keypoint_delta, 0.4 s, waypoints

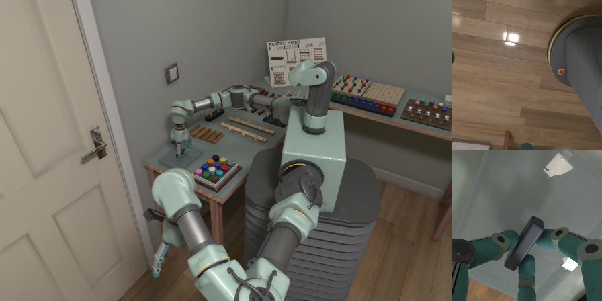R -233 926 1234, -6 100 4, 82 8 -57, 21, tips 0 -18 147, 16 9 147, -16 9 147. L -117 701 494, 0 100 0, -10 0 100, 142, tips 0 82 147, 71 -41 147, -71 -41 147. Base. Camera 966, -1 60 80, 100 2 0

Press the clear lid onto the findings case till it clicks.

R500486501516502490485499511t500509496i488493495m512493494 L500500500 B500500500
